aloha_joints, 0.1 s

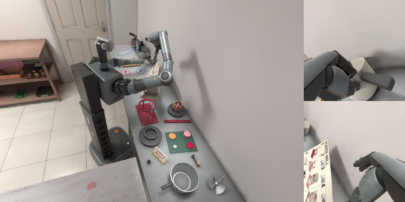R joints 97 70 -50 97 -96 98 -132, 519 -121 410, 0 0 -100, 100 0 0, 96, tips 17 -13 122, 29 106 123, 6 107 125, -18 107 121. L joints 55 35 -45 47 7 -40 65, 850 342 76, 40 15 -91, -85 -32 -42, 0, tips 17 -41 122, 24 -57 124, 6 -54 124, -14 -62 121. Torso joints 627. Base. Camera -412 -922 1023, 54 49 -68, 72 -69 8
[0.964, 0.610, -0.786, 0.828, 0.129, -0.705, 1.142, 0.00, 0.017, -0.041, 0.122, 0.024, -0.057, 0.124, 0.006, -0.054, 0.124, -0.014, -0.062, 0.121, 1.695, 1.223, -0.865, 1.693, -1.670, 1.711, -2.303, 1.00, 0.017, -0.013, 0.122, 0.029, 0.106, 0.123, 0.006, 0.107, 0.125, -0.018, 0.107, 0.121, 0.627, 0.000, 0.000, 0.000]

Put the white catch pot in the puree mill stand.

[0.975, 0.640, -0.765, 0.893, 0.164, -0.758, 1.100, 0.00, 0.023, -0.075, 0.102, 0.022, -0.036, 0.113, 0.006, -0.041, 0.117, -0.014, -0.057, 0.120, 1.695, 1.225, -0.865, 1.695, -1.669, 1.711, -2.303, 1.00, 0.017, -0.013, 0.122, 0.029, 0.106, 0.124, 0.006, 0.107, 0.125, -0.018, 0.107, 0.121, 0.627, 0.000, 0.000, 0.000]
